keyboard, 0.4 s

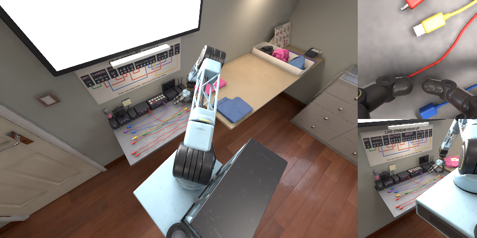R 75 985 921, -12 99 -2, -99 -13 -11, 12, tips 0 -18 158, 30 122 159, 0 16 160, -30 122 160. Base. Camera 994, 0 81 59, 100 0 0

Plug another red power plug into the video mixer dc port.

> a7 s25 ring 0 -1 1
